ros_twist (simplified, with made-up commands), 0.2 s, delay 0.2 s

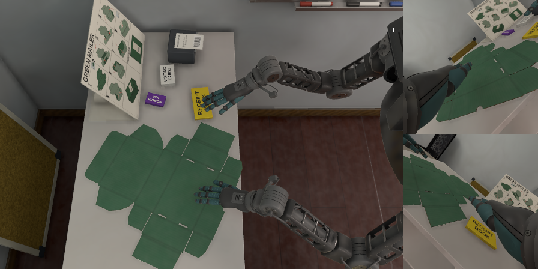R 559 -209 848, 17 6 -98, 96 23 18, 30, tips 57 104 74, 26 143 97, 4 154 102, -17 145 98. L 580 151 840, 17 -7 -98, -96 23 -18, 30, tips 55 -104 75, 27 -143 97, 5 -154 102, -18 -145 97. Base. Camera 662 544 2147, 0 -44 -90, -100 0 0

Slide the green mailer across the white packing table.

right_twist: {linear: {x: 0.055, y: 0.172, z: -0.087}, angular: {x: 0.05, y: -0.24, z: 0.27}}
right_gripper: {position: 0.029}
right_thumb: {thumb_x: 0.005, thumb_y: -0.004, thumb_z: 0.000}
right_index: {index_x: 0.000, index_y: 0.000, index_z: 0.000}
right_middle: {middle_x: 0.000, middle_y: 0.000, middle_z: 0.000}
right_ring: {ring_x: 0.000, ring_y: 0.000, ring_z: 0.000}
left_twist: {linear: {x: 0.171, y: 0.064, z: -0.080}, angular: {x: -0.09, y: -0.24, z: -0.28}}
left_gripper: {position: 0.030}
left_thumb: {thumb_x: 0.000, thumb_y: 0.000, thumb_z: 0.000}
left_index: {index_x: 0.000, index_y: 0.000, index_z: 0.000}
left_middle: {middle_x: 0.000, middle_y: 0.000, middle_z: 0.000}
left_ring: {ring_x: 0.000, ring_y: 0.000, ring_z: 0.000}
cmd_vel: {linear: {x: 0.000, y: 0.000}, angular: {z: 0.00}}
